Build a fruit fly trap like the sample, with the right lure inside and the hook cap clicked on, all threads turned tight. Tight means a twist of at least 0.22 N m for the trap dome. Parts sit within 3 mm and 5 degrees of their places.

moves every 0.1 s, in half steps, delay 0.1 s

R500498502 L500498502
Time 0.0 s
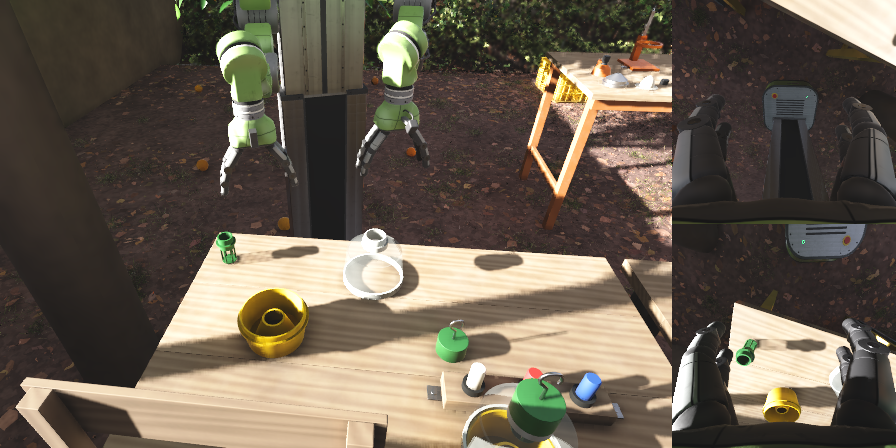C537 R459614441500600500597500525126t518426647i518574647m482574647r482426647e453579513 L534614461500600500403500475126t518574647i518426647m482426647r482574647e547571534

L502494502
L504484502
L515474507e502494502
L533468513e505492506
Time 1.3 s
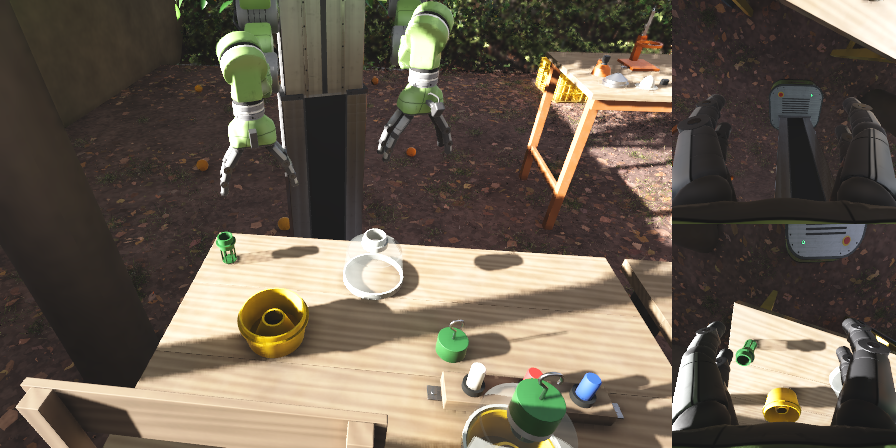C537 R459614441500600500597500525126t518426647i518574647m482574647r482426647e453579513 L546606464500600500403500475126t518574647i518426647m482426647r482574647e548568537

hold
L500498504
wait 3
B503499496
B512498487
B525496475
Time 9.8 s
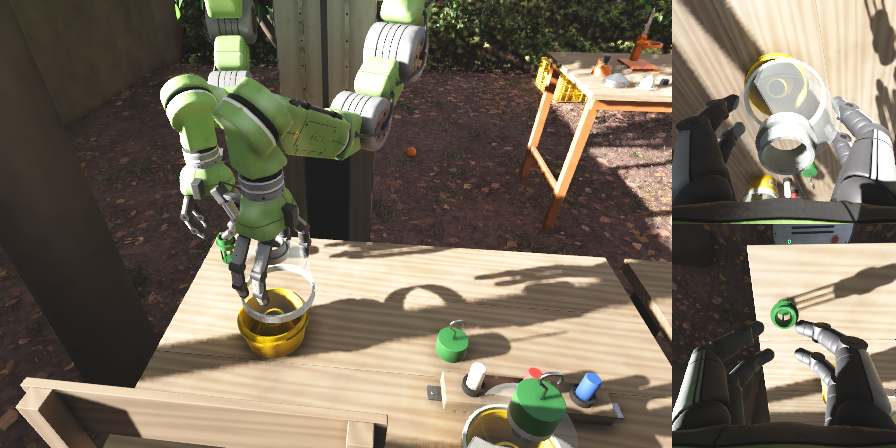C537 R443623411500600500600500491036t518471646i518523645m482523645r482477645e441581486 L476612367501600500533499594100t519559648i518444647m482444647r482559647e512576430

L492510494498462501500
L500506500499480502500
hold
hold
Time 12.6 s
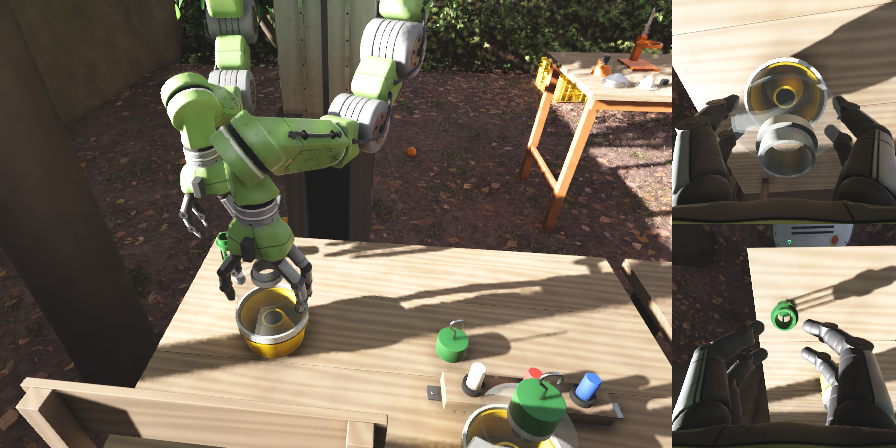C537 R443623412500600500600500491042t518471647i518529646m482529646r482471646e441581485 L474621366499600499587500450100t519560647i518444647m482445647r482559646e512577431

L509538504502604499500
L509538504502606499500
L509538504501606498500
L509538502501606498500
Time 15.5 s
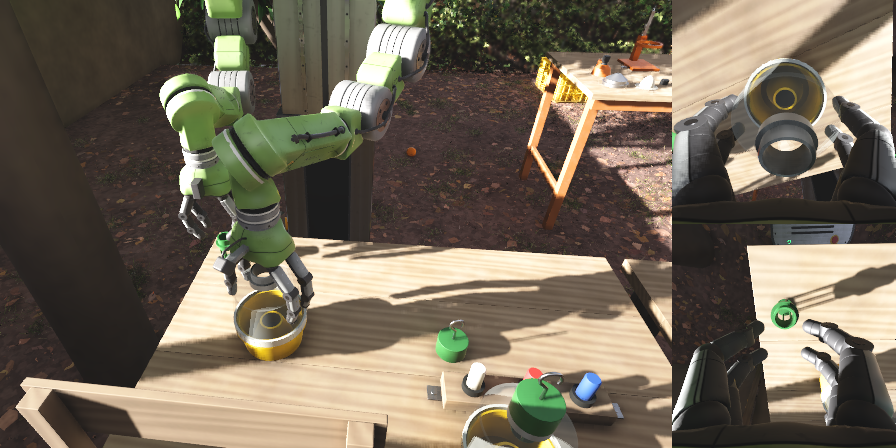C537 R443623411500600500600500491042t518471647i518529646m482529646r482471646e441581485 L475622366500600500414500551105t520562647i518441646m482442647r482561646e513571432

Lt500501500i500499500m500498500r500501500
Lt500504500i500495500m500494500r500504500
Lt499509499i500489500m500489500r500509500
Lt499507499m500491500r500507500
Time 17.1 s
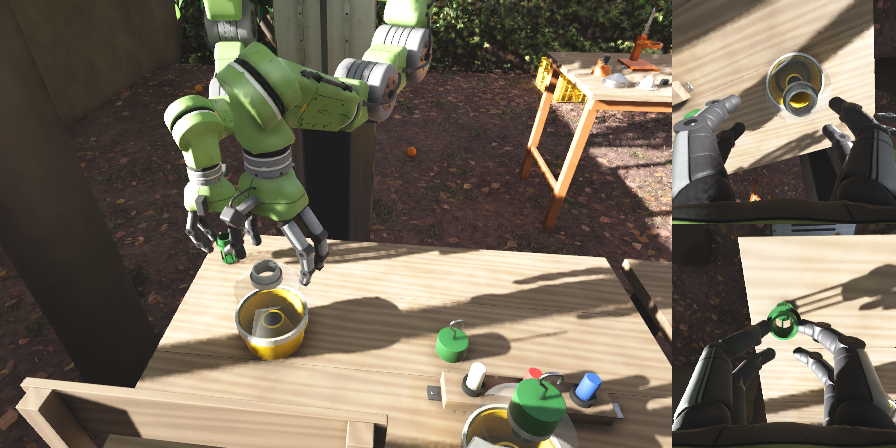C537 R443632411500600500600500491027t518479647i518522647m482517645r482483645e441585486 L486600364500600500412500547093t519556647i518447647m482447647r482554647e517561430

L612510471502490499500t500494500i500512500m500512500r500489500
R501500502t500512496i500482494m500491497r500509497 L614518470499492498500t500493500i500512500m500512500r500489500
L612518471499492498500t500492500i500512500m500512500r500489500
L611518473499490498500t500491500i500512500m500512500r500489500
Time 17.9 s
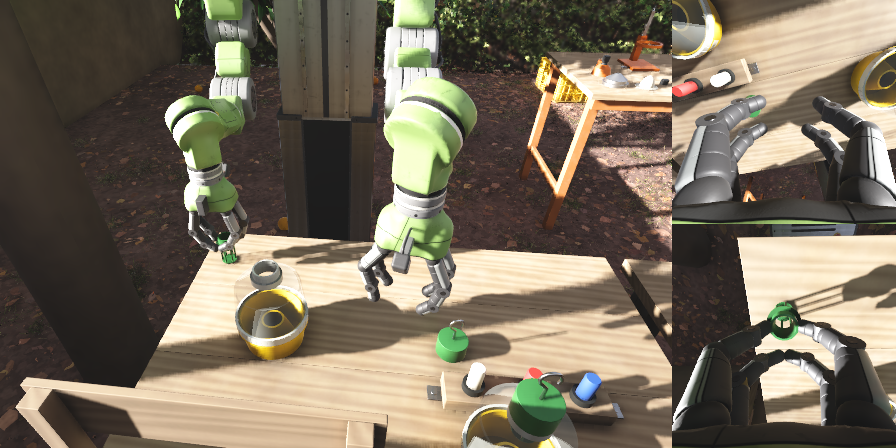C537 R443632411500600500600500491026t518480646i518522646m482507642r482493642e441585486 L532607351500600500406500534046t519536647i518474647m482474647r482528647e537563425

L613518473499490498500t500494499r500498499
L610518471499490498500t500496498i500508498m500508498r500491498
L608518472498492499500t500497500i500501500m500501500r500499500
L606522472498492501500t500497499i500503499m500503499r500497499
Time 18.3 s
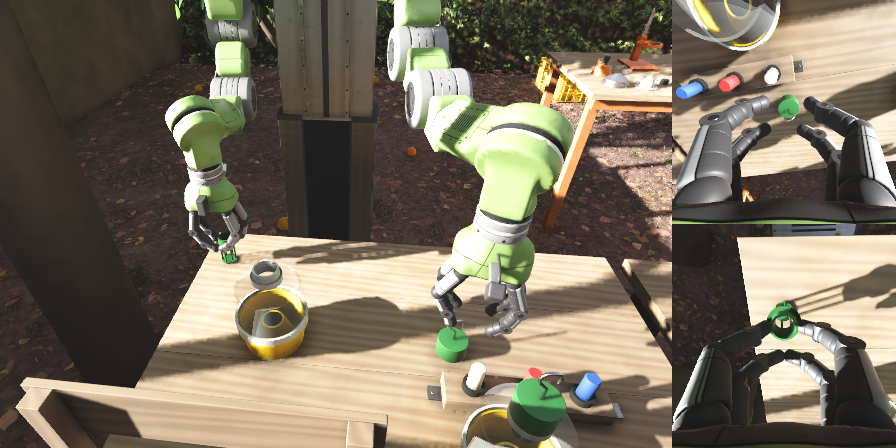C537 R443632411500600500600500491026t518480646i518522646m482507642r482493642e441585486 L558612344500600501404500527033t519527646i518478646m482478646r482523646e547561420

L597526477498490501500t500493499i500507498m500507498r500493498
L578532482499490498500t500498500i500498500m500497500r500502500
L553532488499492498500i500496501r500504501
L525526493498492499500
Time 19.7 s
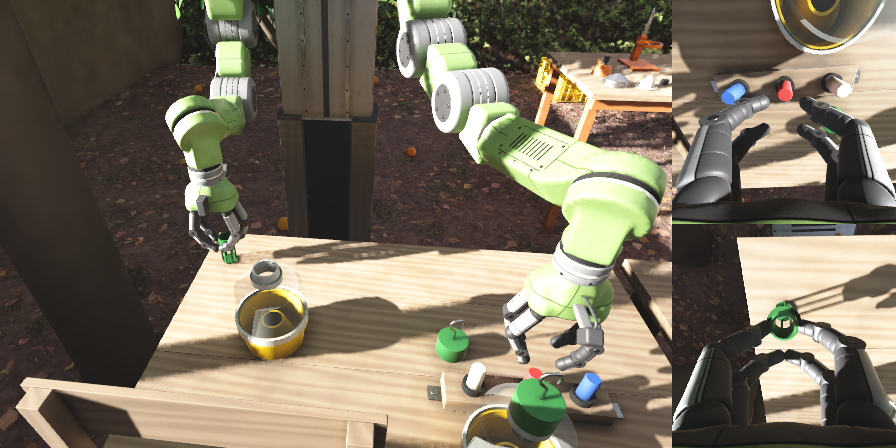C537 R443632411500600500600500491026t518480646i518522646m482507642r482493642e441585486 L573620339500600500402500519032t519525646i518476646m482475646r482524646e555560415

hold
R499486502
R498470501
R496446491
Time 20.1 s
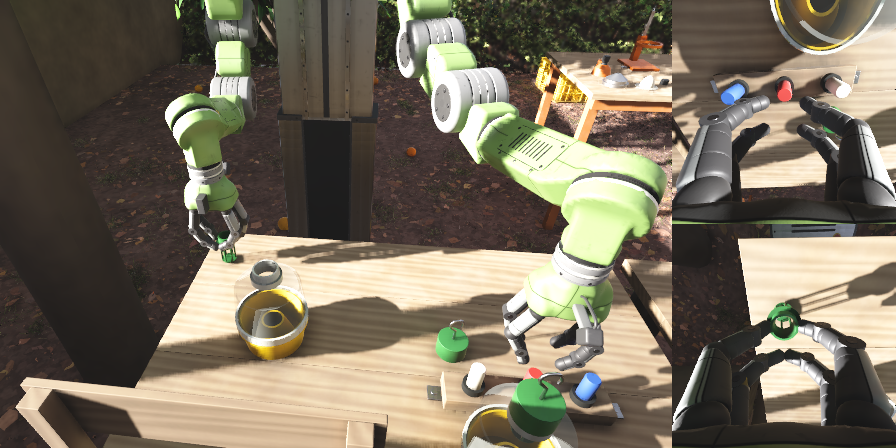C537 R443629411500600500600500491025t518480646i518521646m482507642r482493642e441584486 L573621339500600500402500519032t519525646i518476646m482475646r482524646e555560415

R491426482
R487414464
R483414451
R481418435
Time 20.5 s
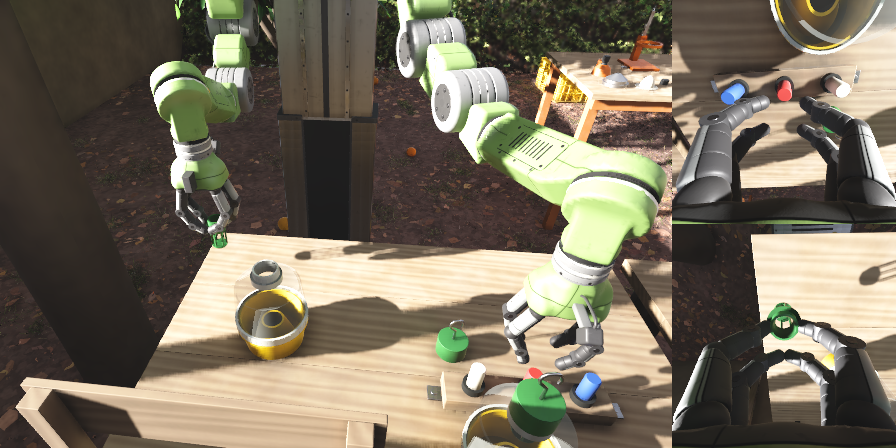C537 R441611402500600500600500491025t518480646i518522646m482507642r482493642e441575477 L573620339500600500402500519032t519525646i518476646m482475646r482524646e555560415

R482424424
R489430416498500501500
R498434414
R511442415e503436415 Le499500498
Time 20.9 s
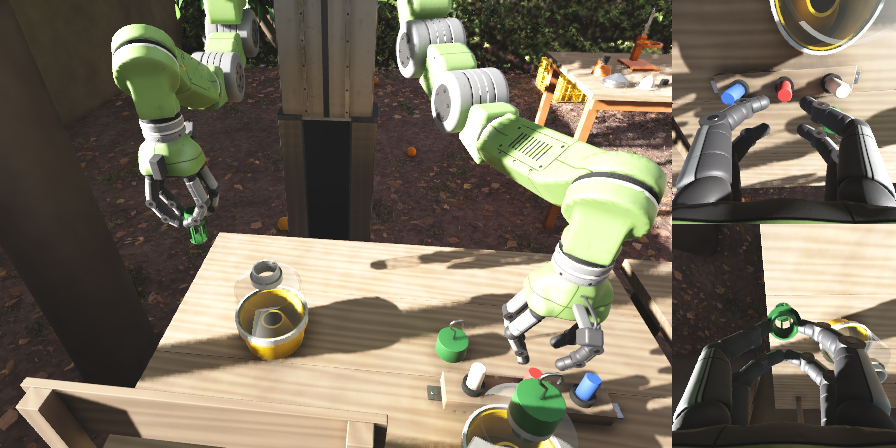C537 R439597384500600500600500491025t518480646i518521646m482507642r482493642e441563459 L573621339500600500402500519032t519525646i518476646m482475646r482524646e555560415

R525448419e508440419 Le499502498
R540454430e514454426 Le501502498
R552460439e521458437 Le501504496
R569464449
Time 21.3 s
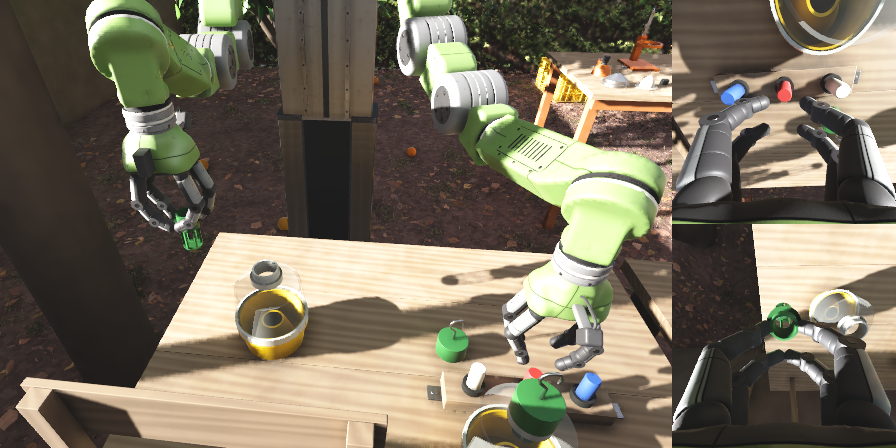C537 R448587369500600500600500491025t518480646i518521646m482507642r482493642e443551444 L573621339500600500402500519032t519525646i518476646m482475646r482524646e555561415

R584468458
R595476467 L499500504
R597486475t500511497i500481493
R583502487
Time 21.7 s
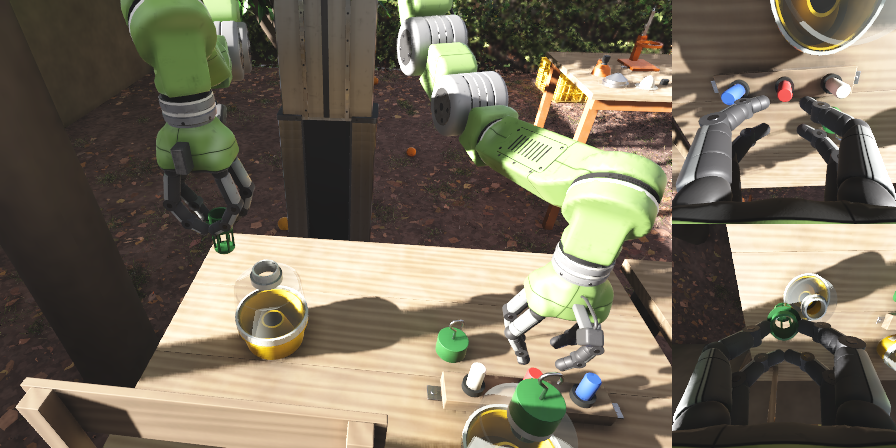C537 R465583363499600500600501491025t518480646i518521646m482507642r482493642e451546435 L573621339500600500402500519032t519525646i518476646m482475646r482524646e555561415

R564514494
R537520501
R515520502
hold
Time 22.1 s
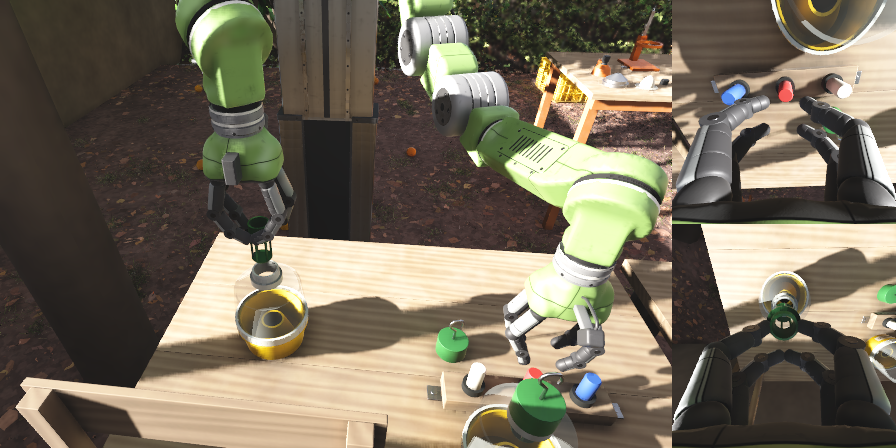C537 R475587361499600500600501491026t518480647i518521646m482507642r482493642e456549433 L574621339500600500402500519032t519525646i518476646m482475646r482524646e555561415

hold
hold
R499500502
hold
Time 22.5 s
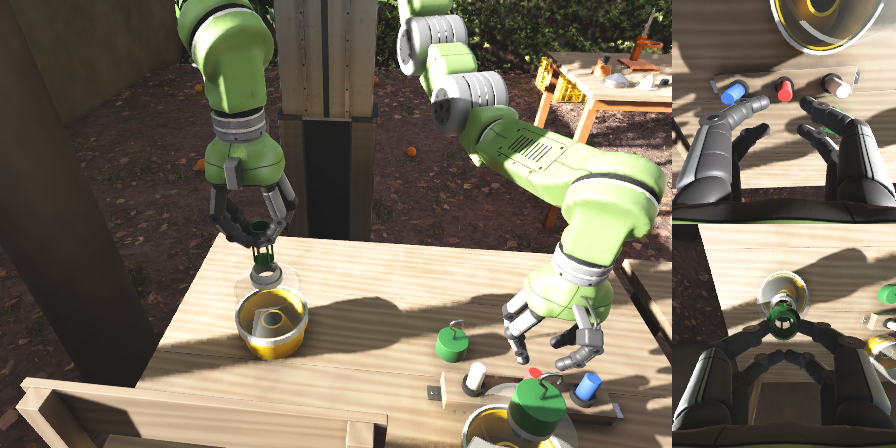C537 R474587361500600500600500491026t518480647i518521646m482507642r482493642e456549433 L574621339500600500402500519032t519525646i518476646m482475646r482524646e555561415

hold
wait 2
R495498505
R495496505
R495496505
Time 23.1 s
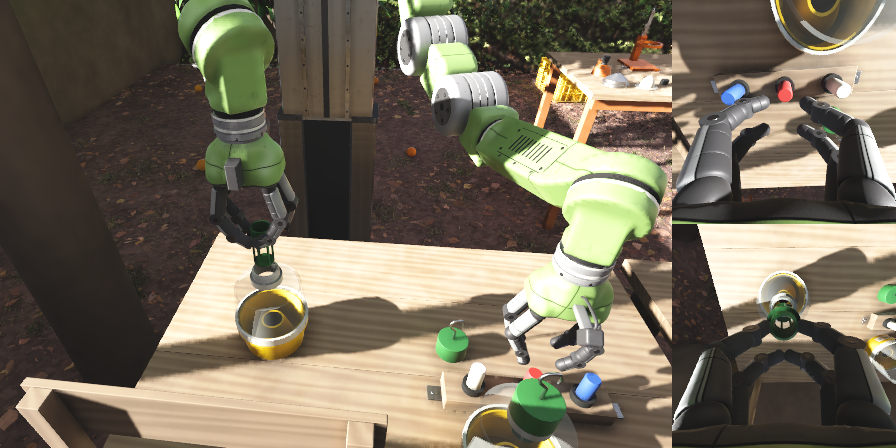C537 R474587362500600500600500491026t518480647i518521646m482507642r482493642e456549433 L573621339500600500402500519032t519525646i518476646m482475646r482524646e555561415

hold
hold
hold
R498510501
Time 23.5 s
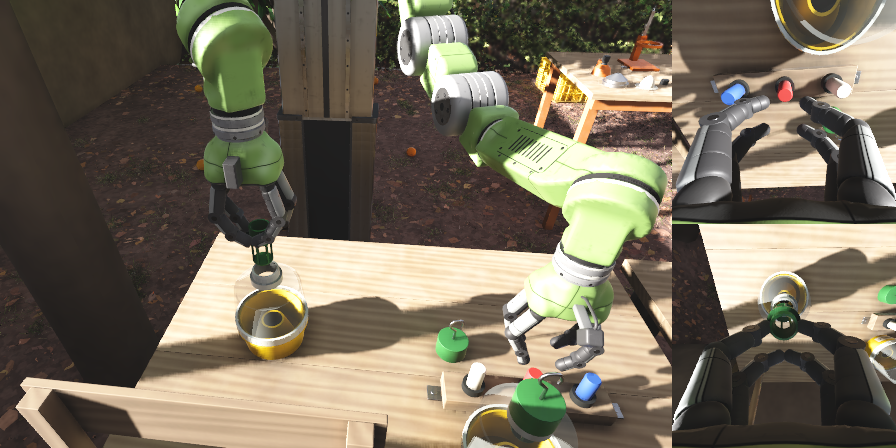C537 R474587362500600500600500491026t518480647i518521646m482507642r482493642e455549433 L574621339500600500402500519032t519525646i518476646m482475646r482524646e555561415

R498522499
R498534501e499518496
R499540502e499518502
R499544502
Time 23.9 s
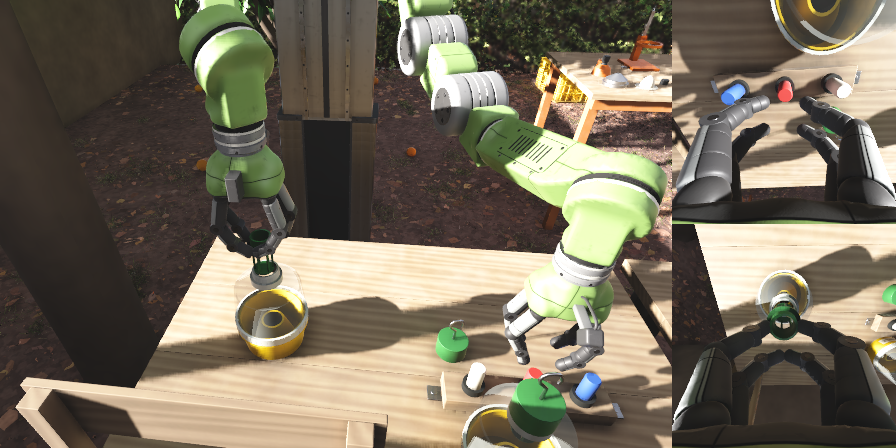C537 R474595361500600500600500491026t518480647i518521646m482507642r482493642e455553433 L574621339500600500402500519032t519525646i518476646m482475646r482524646e555561415

R497542503
R497534503
R499528502t500509497i500486495m500499499r500501499
R499520502t500503499i500495499m500499500r500501500
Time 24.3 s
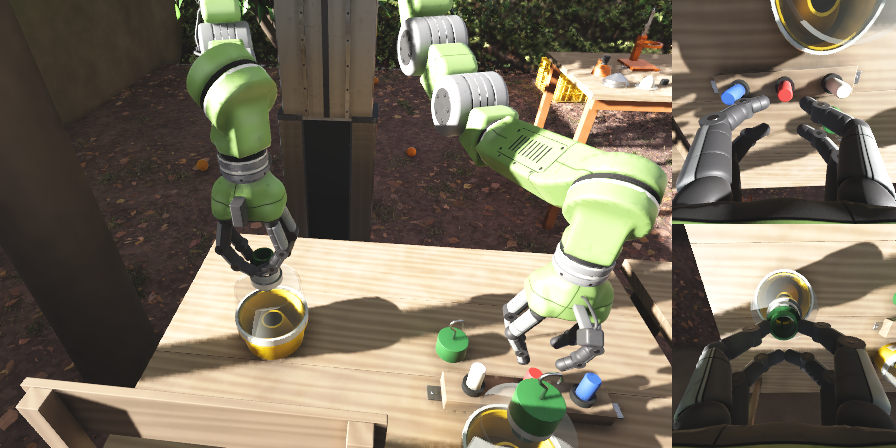C537 R474601361500600500600500491026t518480647i518521646m482507642r482493642e455558434 L574621339500600500402500519032t519525646i518476646m482475646r482524646e555561415

R499514502t500499500i500501500m500501500r500499500
R499506504t500499500m500501500r500499500
Rt500498500i500502500m500502500r500498500
R497500503t500498500i500502500m500503500r500497500
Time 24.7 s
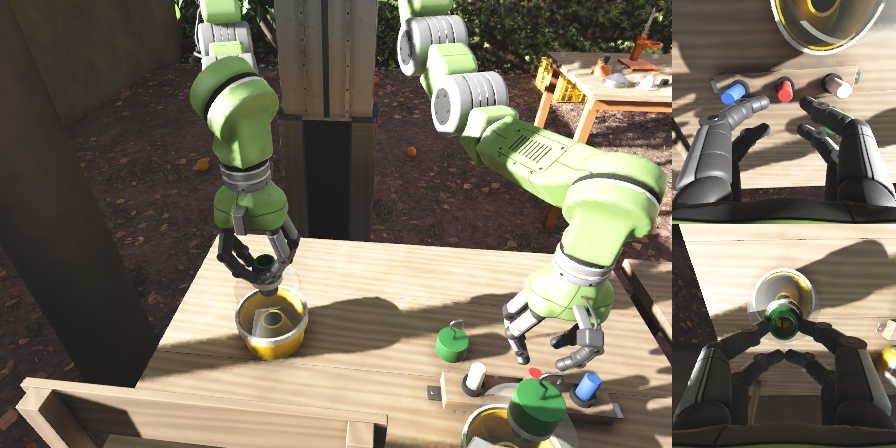C537 R474603361500600500600500491030t518478647i518523647m482508642r482492642e455559435 L574621339500600500402500519032t519525646i518476646m482475646r482524646e555561415

Rt500494500i500506500m500509502r500491502
Ri500506500m500514503r500486503
Ri500503500m500514504r500486504
Rm500511503r500489503
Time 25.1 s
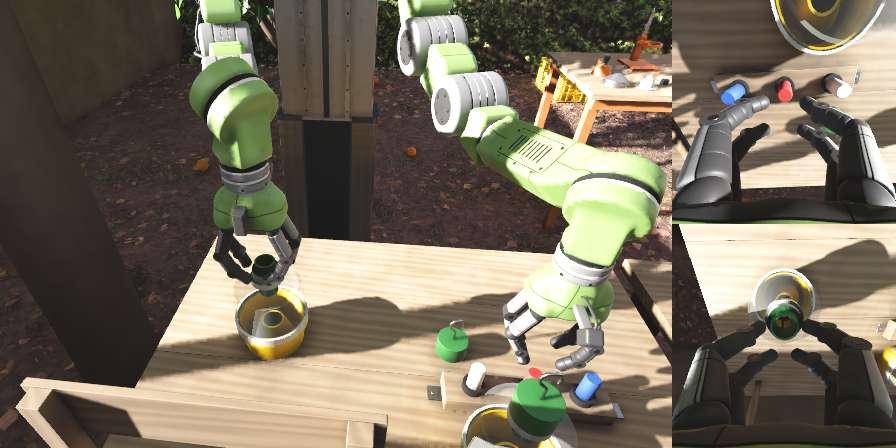C537 R474604361500600500600500491041t518472647i518529647m482520645r482480645e455559434 L574621339500600500402500519032t519525646i518476646m482475646r482524646e555561415

R499496504m500507502r500493502
R499486504t500494500i500505500m500510501r500490501 L497506505
R495474505t500489500i500511500m500514500r500486500 L498518507
R483464521t500484500i500516500m500517500r500483500 L498530507
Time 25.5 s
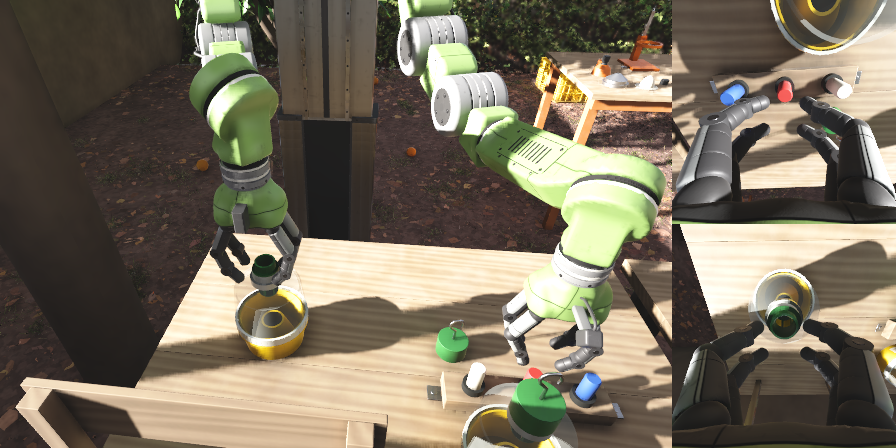C537 R474600362500600499600500491055t518464647i518535647m482535647r482465647e455558435 L573624340500600500402500519032t519525646i518476646m482475646r482524646e555562415

R469466541t500483500i500518500m500518500r500481500 L499532504t500499500i500502500m500501500r500498500
R454480568t500485500i500516500m500517500r500483500e473492556 L497526505t500493500i500507500m500507500r500493500e501504496
R443494589502500499500e467500579 L497514505t500489500i500511500m500511500r500489500e499502498
R442508602 L497504505t500489500i500511500m500511500r500489500
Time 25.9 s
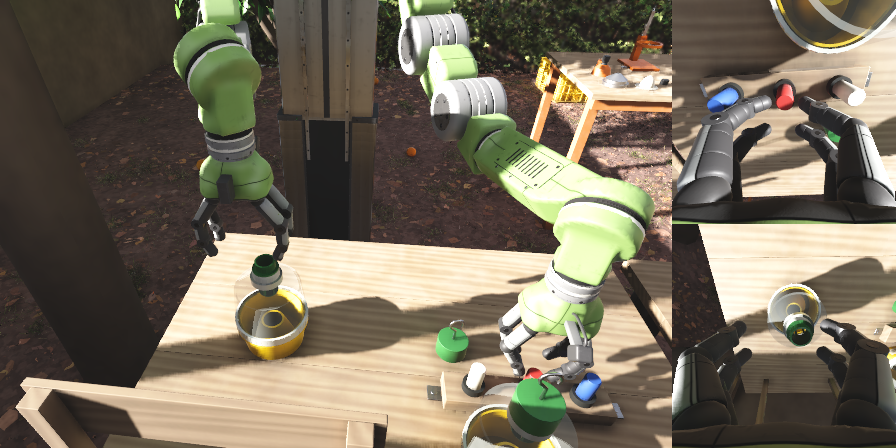C537 R466597373500600499600500491089t518447647i518552647m482552647r482447647e450557447 L573629340500600501402500519021t519518646i518482646m482481646r482519646e555563415

R450518608 Lt500498499i500503499m500503499r500497499
R461522611 Lt500496497i500509496m500505497r500494497
R473524612e480534600 Lt500492496i500515493m500510495r500490495
R484524614e484536597 Lt500490496i500515494m500511496r500489495e499498496
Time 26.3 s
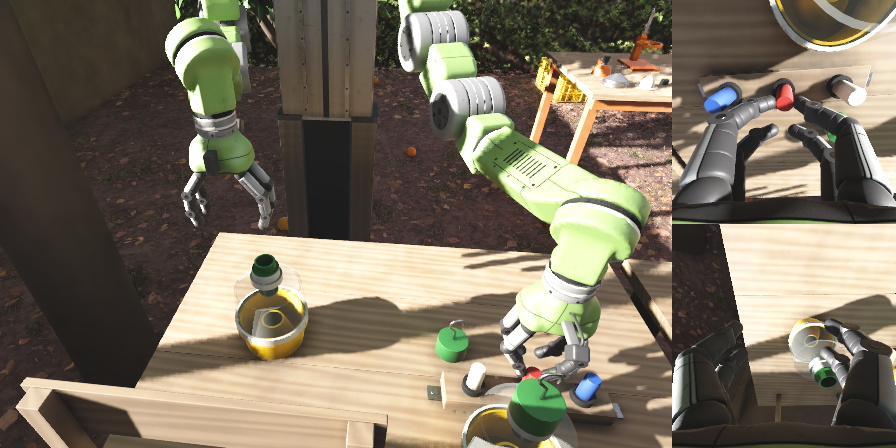C537 R457602398500600499600499491091t518446647i518553647m482554647r482446647e445563468 L573629340500600500402500519016t519517646i518485646m482492643r482508643e555564415

R493524616 Lt500489496i500515494m500509497r500491496
R503522615 Lt500488496r500494498
R513524612
R516524595 Lt500489496r500495498
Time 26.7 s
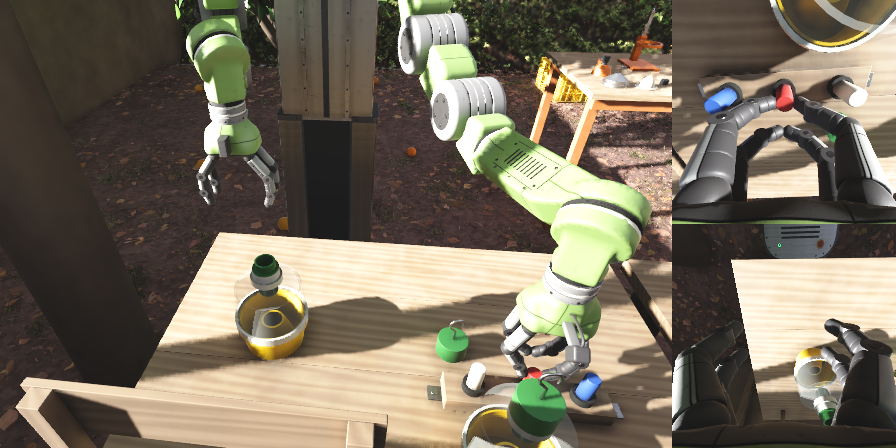C537 R458605418500600499600500491091t518446647i518553647m482554647r482446647e441569490 L573629340500600500402500519015t519516646i518484646m482493642r482506642e555563415

R516524577
R513524548
R507520525e492508518
R503514512e498500507
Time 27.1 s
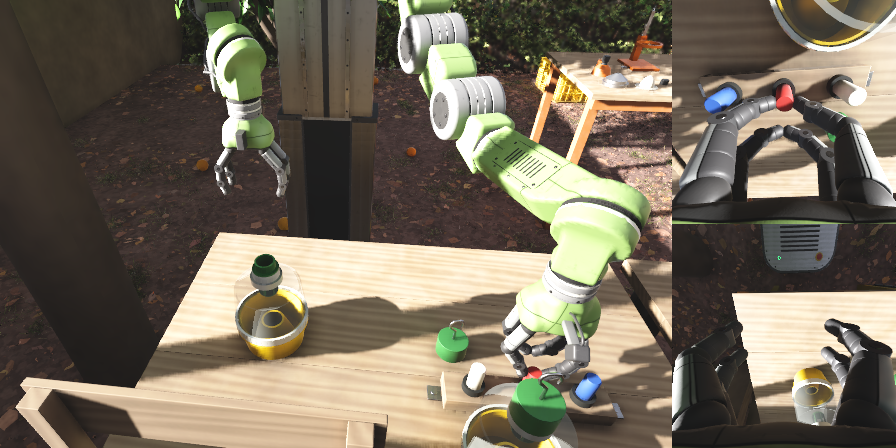C537 R461610429500600500600500491091t518446647i518553647m482554647r482446647e438572498 L573629340500600500402500519015t519516646i518484646m482493643r482506642e555563415

hold
hold
R499498502
hold
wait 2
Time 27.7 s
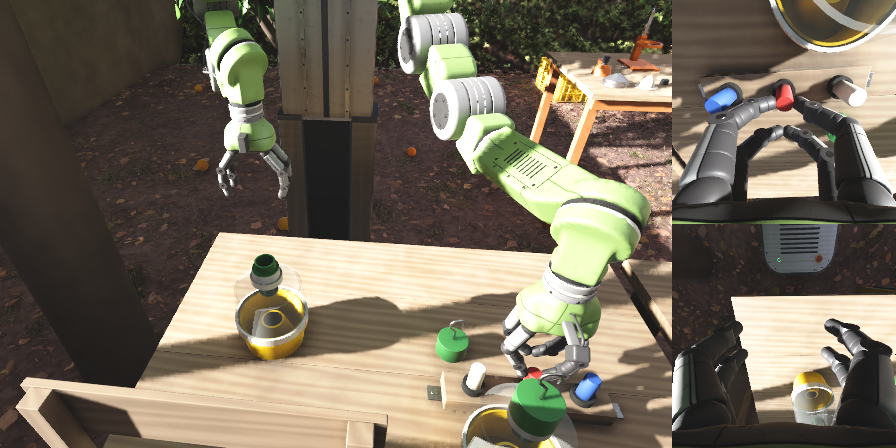C537 R461611430500600500600500491091t518446647i518553647m482554647r482446647e437572499 L573629340500600500402500519015t519516646i518484646m482493643r482506642e555563415

R500500500
hold
hold
hold
L499484502
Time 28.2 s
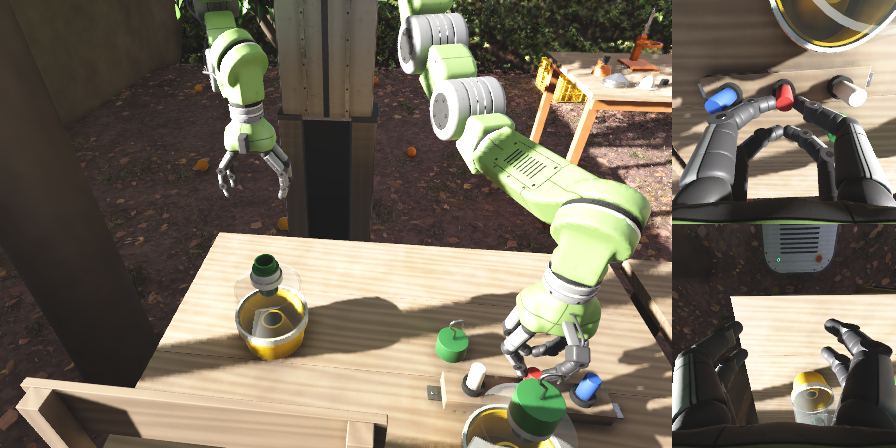C537 R461611429500600500600500491091t518446647i518553647m482554647r482446647e437572499 L573629340500600500402500519015t519516646i518484646m482493643r482506642e555563415

L499468502
L493442504
L486424508
L472416511
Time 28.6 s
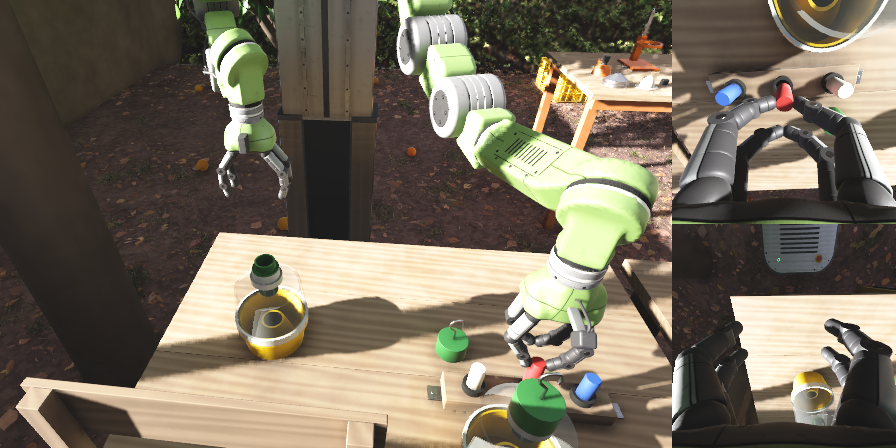C537 R461611429500600500600500491091t518446647i518553647m482554647r482446647e437572499 L572619340500600500402500519015t519516646i518484646m482493643r482506642e554562416

L456420515
L437428520
L424436524
L411444529
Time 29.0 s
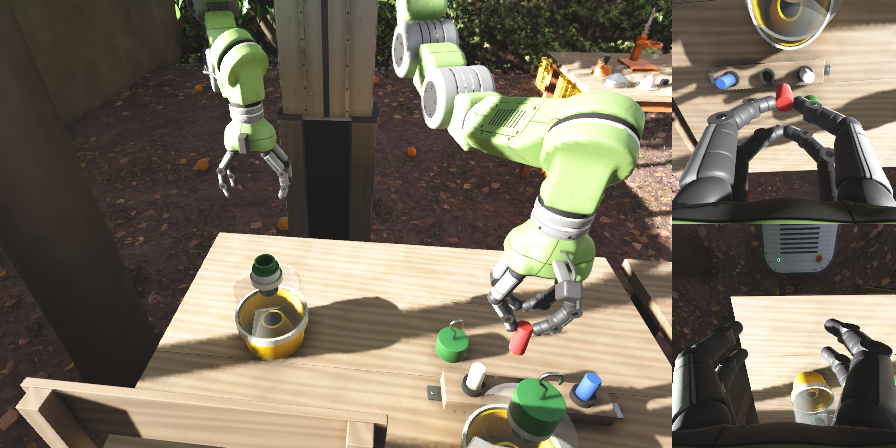C537 R461611429500600500600500491091t518446647i518553647m482554647r482446647e437572499 L561604344500600499402500519015t519516646i518484646m482493643r482506642e549559419

L403450531
L397458535
L396466535
L394474536
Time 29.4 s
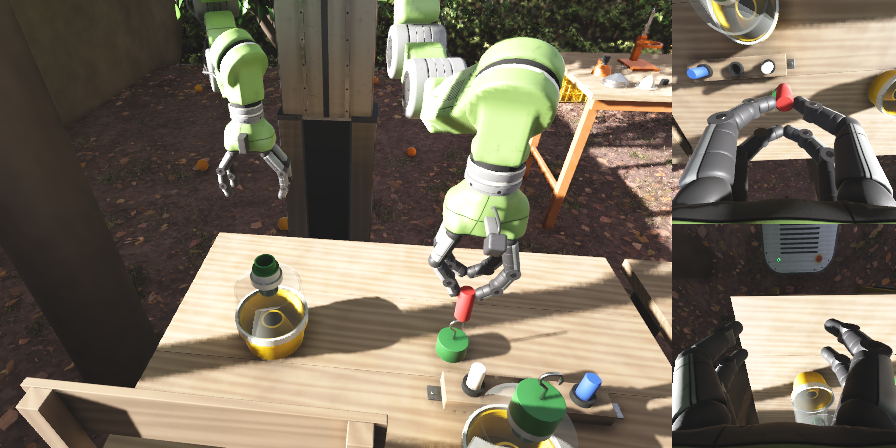C537 R461611429500600500600500491091t518446647i518553647m482554647r482446647e437572499 L540595350500600499402501519015t519516646i518484646m482493643r482506642e540557424

L391476534
L391480534
L394482536
L394482536
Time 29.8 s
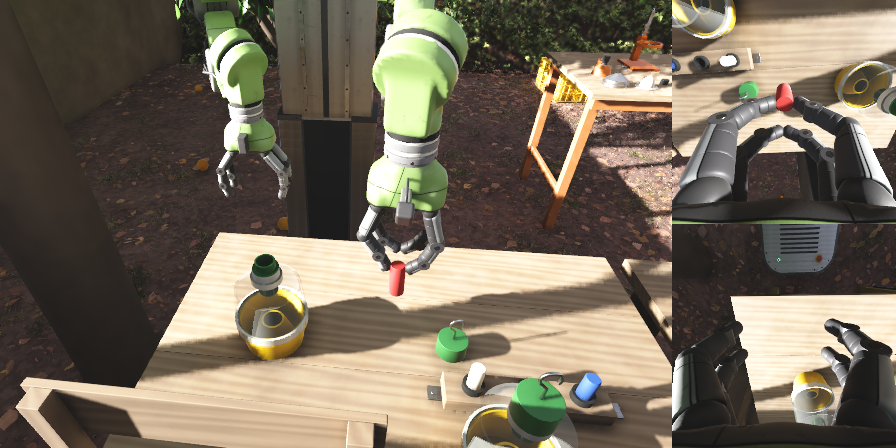C537 R461611429500600500600500491091t518446647i518553647m482554647r482446647e437572499 L518591357501600500402501519015t519516646i518484646m482493643r482506642e530555428

L396480535
L394482536
L395482533
L397482533
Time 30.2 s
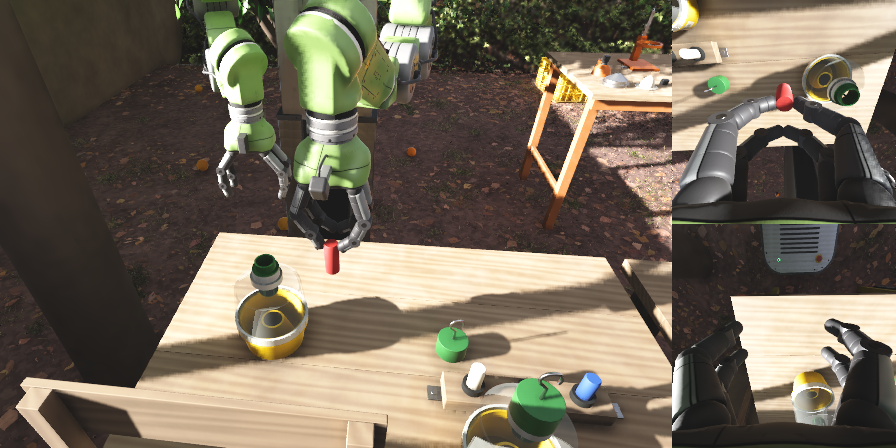C537 R461611429500600500600500491091t518446647i518553647m482554647r482446647e437572499 L496587364501600500402501519015t519516646i518484646m482493643r482506642e521552431

L403484533
L416490528
L436498523
L458506515
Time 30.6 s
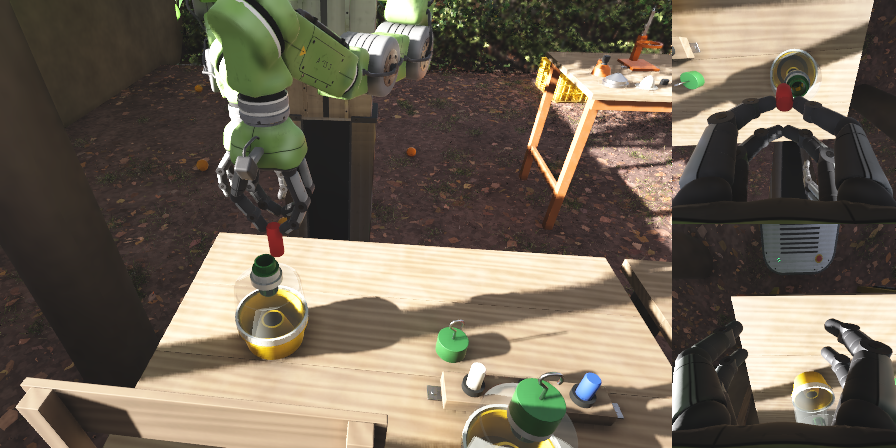C537 R461611429500600500600500491091t518446647i518553647m482554647r482446647e437572499 L477586370501600500402501519015t519516646i518484646m482493643r482506642e513550432

L480510509
hold
L501502502
hold
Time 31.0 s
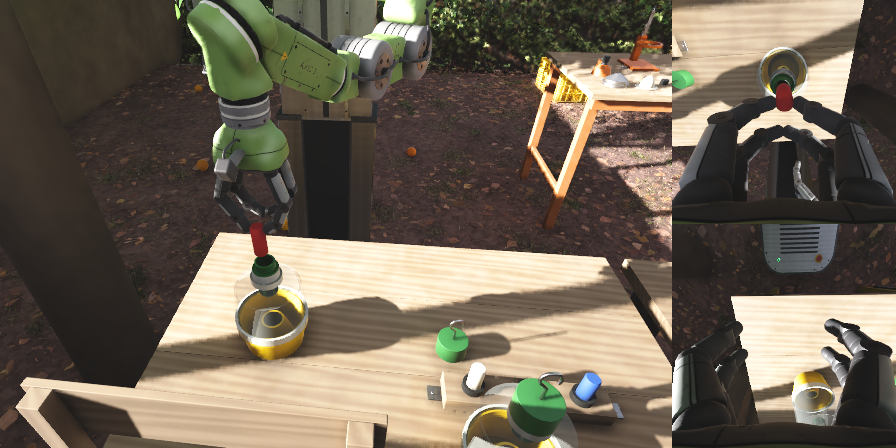C537 R461611429500600500600500491091t518446647i518553647m482554647r482446647e437572499 L475587370500600500402500519015t519516646i518484646m482493643r482506642e512552432

hold
Le510460514
Le510460514
L505500503
hold
L505498503
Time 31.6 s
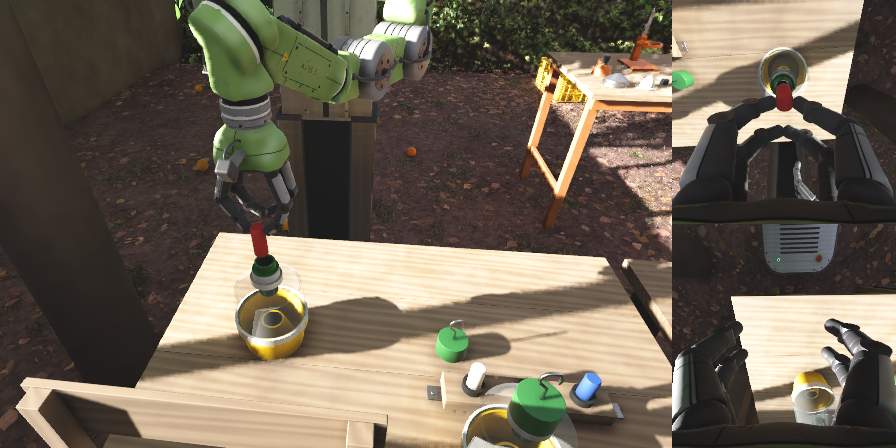C537 R461611429500600500600500491091t518446647i518553647m482554647r482446647e437572499 L475587370500600500402500519015t519516646i518484646m482493643r482506642e512552432

hold
hold
hold
L501512504
L502526508e503518505
